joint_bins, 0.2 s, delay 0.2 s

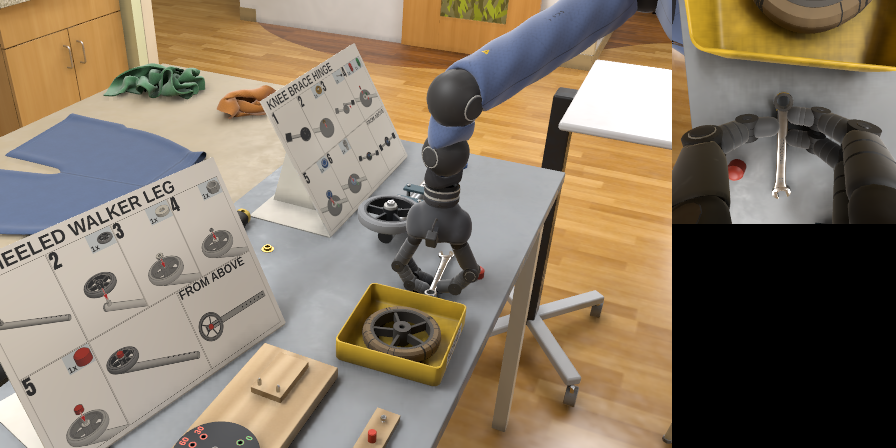R joints 108 40 -118 119 -67 6 148, 647 -182 823, -3 5 -100, 95 33 -1, 7, tips 0 -17 158, 15 13 160, -15 13 159. Torso joints 602. Base. Camera 116 740 1585, 55 -66 -51, -77 -64 1

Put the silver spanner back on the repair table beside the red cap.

128 128 128 128 128 128 128 18 128 124 129 128 132 129 128 132 129 128 128 128 128
